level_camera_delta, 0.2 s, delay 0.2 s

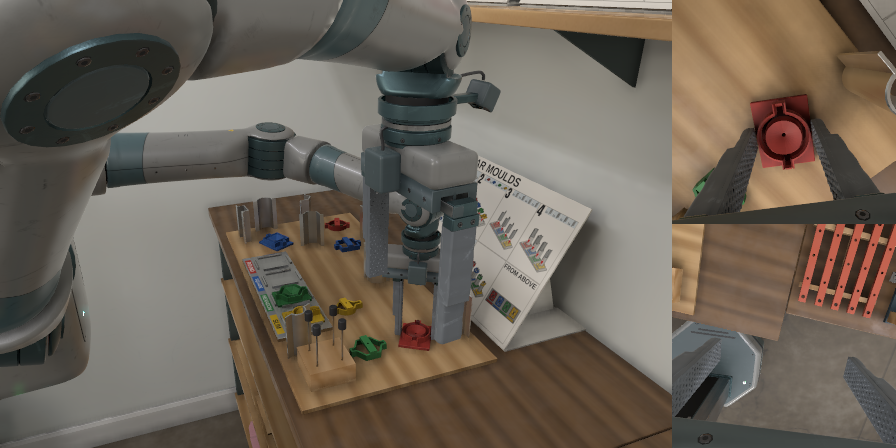R 70 296 488, 0 100 0, 42 0 -91, 128. L 142 608 871, 0 100 0, 97 0 -24, 57. Base. Camera 638, -1 41 91, 100 2 0

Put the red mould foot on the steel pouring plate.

R500500500500500500500 L495490505500502500486 B500500500
